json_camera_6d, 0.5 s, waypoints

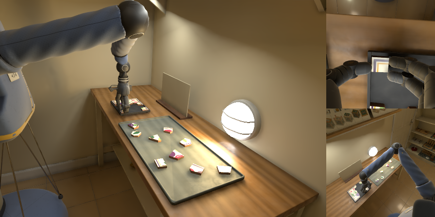R -240 12 1250, -7 93 37, -46 -36 81, 30, tips 0 -28 159, 15 24 160, -15 24 160. Base. Camera 519, 7 -93 -37
{"arm": {"position": [-0.240, 0.012, 1.250], "rotation": [-0.884, 0.115, -0.453, -0.462, -0.361, 0.810], "gripper": 0.030, "thumb": [0.000, -0.028, 0.159], "index": [0.015, 0.024, 0.160], "middle": [-0.015, 0.024, 0.160]}, "base": [0.000, 0.000, 0.000]}

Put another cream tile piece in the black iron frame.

{"arm": {"position": [-0.204, 0.006, 1.172], "rotation": [-0.965, 0.035, -0.261, -0.255, -0.379, 0.890], "gripper": 0.037, "thumb": [0.000, -0.030, 0.159], "index": [0.015, 0.028, 0.160], "middle": [-0.015, 0.028, 0.160]}, "base": [0.000, 0.000, 0.000]}
